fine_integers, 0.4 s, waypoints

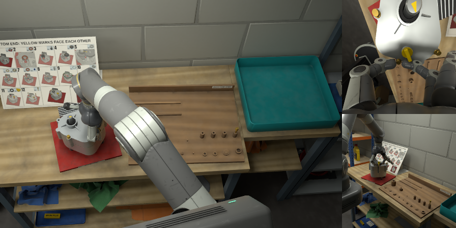R 622 294 166, 0 0 -100, 94 -34 0, 12, tips 0 -19 158, 30 122 160, 0 17 160, -30 122 159. Base. Camera -160 240 1441, 52 -15 -84, -21 -98 4
62188,29381,16611,25717,18012,11,1195,0,-1873,15751,3034,12183,15960,0,1652,16007,-3034,12238,15911,0,0,0

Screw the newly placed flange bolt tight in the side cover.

62211,29375,16586,26744,16443,-2,133,0,-1689,15763,3034,12423,15710,0,825,16017,-3034,12435,15753,0,2,1
